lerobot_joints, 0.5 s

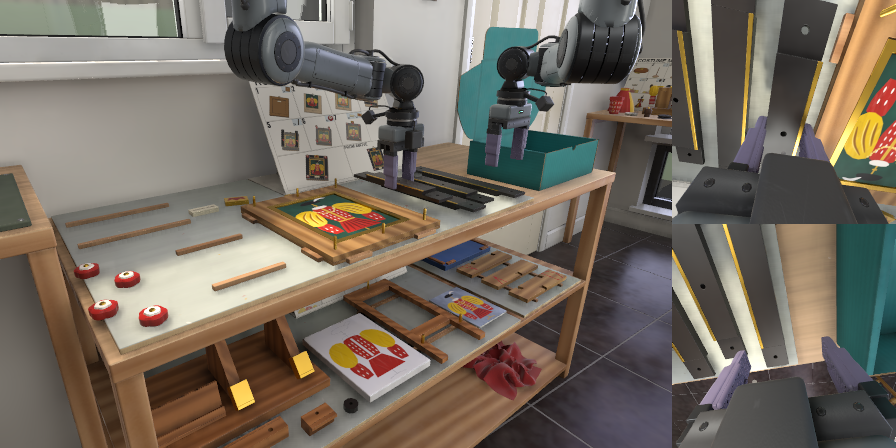R joints -3 -2 17 94 -67 -91 14, 371 -269 92, 0 0 -100, 58 -82 0, 94. L joints 3 4 -40 86 -46 -83 -59, 304 -8 59, 0 -1 -100, -59 81 -1, 44. Torso joints 626. Base. Camera -636 174 326, 93 -4 -36, -5 -100 -1
{"right_j1.pos": -3.5, "right_j2.pos": -1.8, "right_j3.pos": 17.1, "right_j4.pos": 94.3, "right_j5.pos": -66.9, "right_j6.pos": -91.0, "right_j7.pos": 14.3, "right_grip.pos": 100, "left_j1.pos": 3.0, "left_j2.pos": 3.7, "left_j3.pos": -40.4, "left_j4.pos": 85.5, "left_j5.pos": -45.5, "left_j6.pos": -83.1, "left_j7.pos": -58.5, "left_grip.pos": 46, "t1.pos": 625.9, "forward.pos": 0.0, "left.pos": 0.0, "turn_left.pos": 0.0}

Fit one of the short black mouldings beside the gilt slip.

{"right_j1.pos": -3.5, "right_j2.pos": -1.7, "right_j3.pos": 17.1, "right_j4.pos": 94.3, "right_j5.pos": -66.9, "right_j6.pos": -91.0, "right_j7.pos": 14.4, "right_grip.pos": 100, "left_j1.pos": -6.8, "left_j2.pos": 4.8, "left_j3.pos": -29.2, "left_j4.pos": 97.1, "left_j5.pos": -39.5, "left_j6.pos": -88.4, "left_j7.pos": -47.5, "left_grip.pos": 33, "t1.pos": 625.9, "forward.pos": -0.1, "left.pos": 0.2, "turn_left.pos": 0.0}
